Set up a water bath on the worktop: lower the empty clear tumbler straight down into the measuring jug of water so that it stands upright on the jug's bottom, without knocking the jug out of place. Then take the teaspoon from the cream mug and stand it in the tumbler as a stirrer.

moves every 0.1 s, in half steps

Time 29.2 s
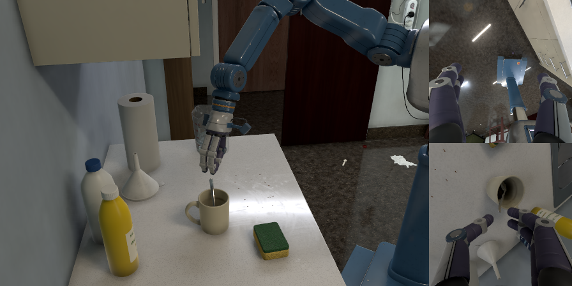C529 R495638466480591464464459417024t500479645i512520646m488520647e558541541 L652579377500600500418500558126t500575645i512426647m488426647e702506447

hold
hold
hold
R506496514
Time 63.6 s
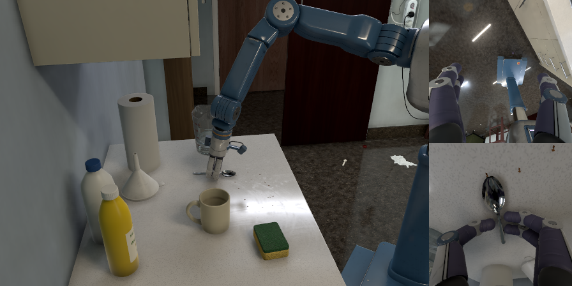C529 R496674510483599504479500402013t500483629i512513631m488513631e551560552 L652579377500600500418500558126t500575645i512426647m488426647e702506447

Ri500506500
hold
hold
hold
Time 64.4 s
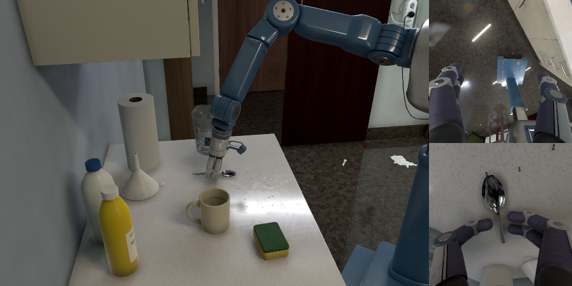C529 R495674510484599504478500402023t500479629i512519631m488519631e551560551 L652579377500600500418500558126t500575645i512426647m488426647e702506447

R500492520502502494500
R498492520502502494500
R496492518500500494500
R494490516500500494500
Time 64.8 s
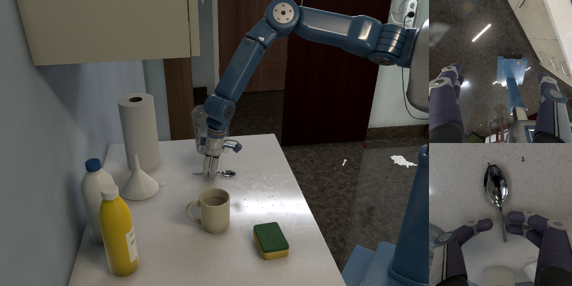C529 R493674511488599504478502402023t500479629i512519631m488519631e551560549 L652579377500600500418500558126t500575645i512426647m488426647e702506447

R494488514498500496500
R496490512498502496500
R494490512498502494500
R492490514500500494500
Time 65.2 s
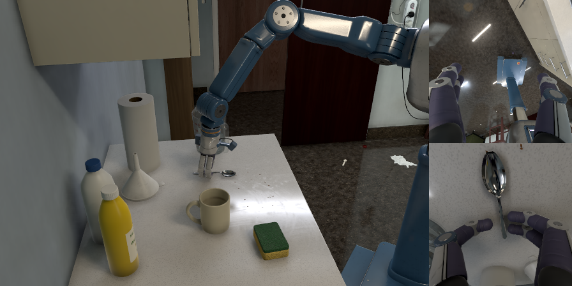C529 R490673512492600503478501402023t500479629i512519631m488519631e550561546 L652579377500600500418500558126t500575645i512426647m488426647e702506447

R492490516500500494500
R494492520502502494500
R494492518502502494500
R494490516500502494500
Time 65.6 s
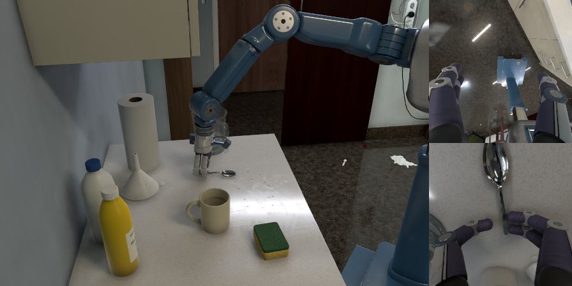C529 R487673513497600503478502402023t500479629i512519631m488519631e550563542 L652579377500600500418500558126t500575645i512426647m488426647e702506447

R492488512498502496500
R494490510498500496500
R498490506498500496500
R500490506498500498500
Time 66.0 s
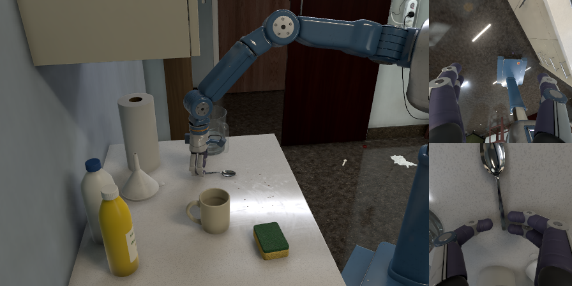C529 R485672513500600501478501402023t500479629i512519631m488519631e549565539 L652579377500600500418500558126t500575645i512426647m488426647e702506447

hold
hold
hold
hold
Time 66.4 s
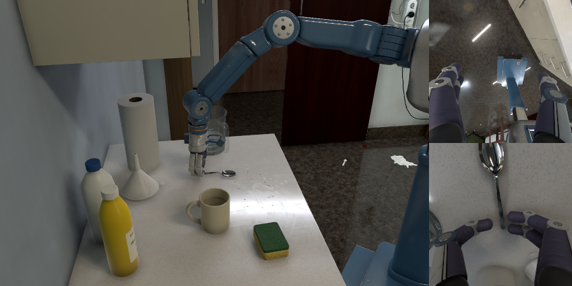C529 R485672512500600500479500402023t500479629i512519631m488519631e549566539 L652579377500600500418500558126t500575645i512426647m488426647e702506447

hold
hold
hold
hold
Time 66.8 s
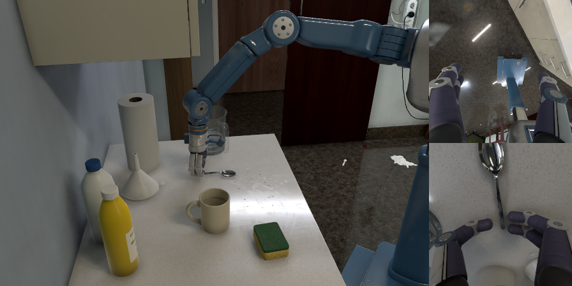C529 R484672512500600500478500402023t500479629i512519631m488519631e549566539 L652579377500600500418500558126t500575645i512426647m488426647e702506447

hold
hold
hold
hold
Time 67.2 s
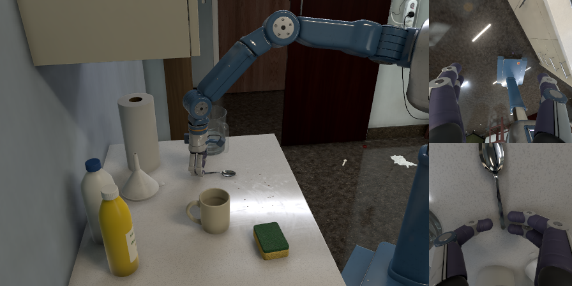C529 R484672512500600500478500402023t500479629i512519631m488519631e549566539 L652579377500600500418500558126t500575645i512426647m488426647e702506447

hold
hold
hold
hold
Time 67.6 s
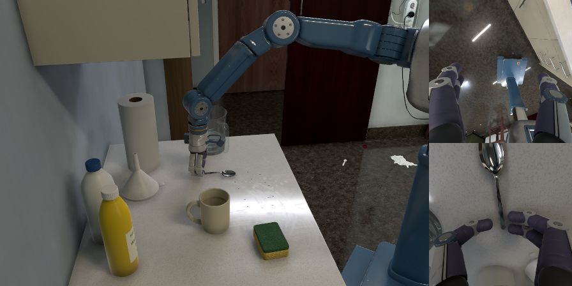C529 R484672512500600500478500402023t500479629i512519631m488519631e549566539 L652579377500600500418500558126t500575645i512426647m488426647e702506447

hold
hold
hold
hold
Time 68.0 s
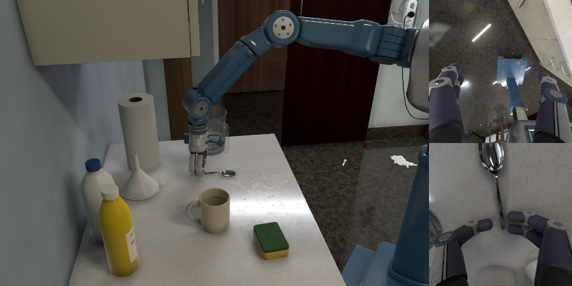C529 R484672512500600500478500402023t500479629i512519631m488519631e549566539 L652579377500600500418500558126t500575645i512426647m488426647e702506447

hold
hold
hold
hold
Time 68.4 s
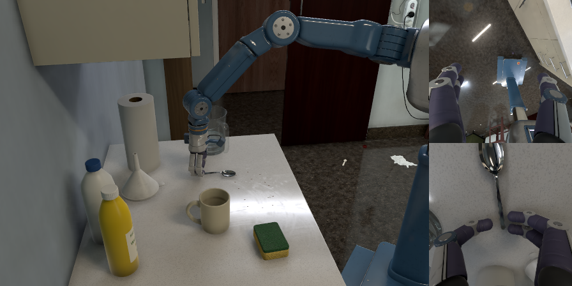C529 R484672512500600500478500402023t500479629i512519631m488519631e549566539 L652579377500600500418500558126t500575645i512426647m488426647e702506447

hold
hold
hold
hold
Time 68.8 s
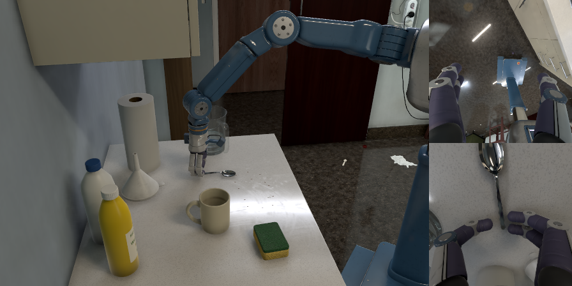C529 R484672512500600500478500402023t500479629i512519631m488519631e549566539 L652579377500600500418500558126t500575645i512426647m488426647e702506447

hold
hold
hold
hold
